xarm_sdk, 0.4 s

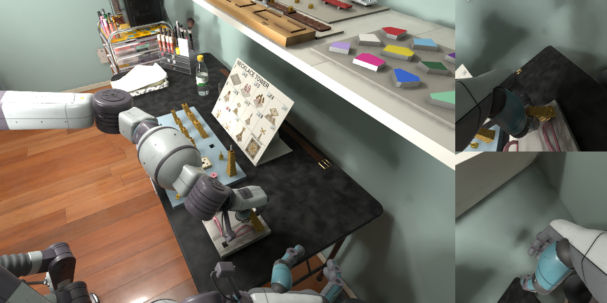R 648 -641 997, 90 31 -30, 32 -95 0, 45, tips 21 26 153, 30 91 154, 6 91 154. L 712 -400 816, 16 10 -98, -98 14 -15, 8, tips 22 -38 153, 24 -77 155, 9 -56 79. Base. Camera 372 -719 1540, 44 57 -70, 78 -63 -2
right.set_servo_cartesian([648.2, -641.0, 996.7, 179.8, -72.3, 18.9])
right.set_gripper_position(320)
right.move_thumb(21.4, 25.8, 153.2)
right.move_index(29.7, 90.8, 154.4)
right.move_middle(5.9, 91.1, 154.4)
left.set_servo_cartesian([711.6, -399.7, 815.7, -171.5, 7.1, -96.8])
left.set_gripper_position(58)
left.move_thumb(21.8, -38.2, 153.0)
left.move_index(23.9, -77.5, 154.9)
left.move_middle(8.6, -55.9, 78.7)
base.move(0.0, 0.0, 0.0)

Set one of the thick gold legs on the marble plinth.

right.set_servo_cartesian([648.3, -640.9, 996.7, 179.8, -72.3, 18.9])
right.set_gripper_position(319)
right.move_thumb(21.5, 25.5, 153.3)
right.move_index(29.7, 90.9, 154.2)
right.move_middle(5.9, 90.7, 154.4)
left.set_servo_cartesian([711.8, -399.6, 815.4, -171.5, 7.1, -96.8])
left.set_gripper_position(126)
left.move_thumb(21.6, -31.4, 153.1)
left.move_index(23.1, -84.9, 154.9)
left.move_middle(8.6, -54.4, 85.8)
base.move(-0.1, -0.1, 0.0)
